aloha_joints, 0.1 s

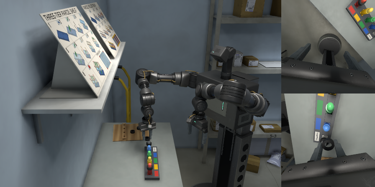R joints 98 31 -113 108 -70 0 -97, 492 -227 132, 0 0 -100, 99 -12 0, 37. L joints 119 17 -103 134 -68 18 -153, 369 117 286, 0 0 -100, 0 -100 0, 110. Torso joints 741. Base. Camera 1267 1041 1060, -46 -80 -37, -87 50 -1
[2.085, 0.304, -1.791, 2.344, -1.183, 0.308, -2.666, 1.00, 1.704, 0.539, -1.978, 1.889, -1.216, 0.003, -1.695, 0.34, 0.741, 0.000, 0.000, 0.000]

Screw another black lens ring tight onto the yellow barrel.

[2.085, 0.305, -1.791, 2.344, -1.183, 0.309, -2.666, 1.00, 1.703, 0.412, -1.968, 1.775, -1.211, 0.048, -1.858, 0.28, 0.741, 0.000, 0.000, 0.000]
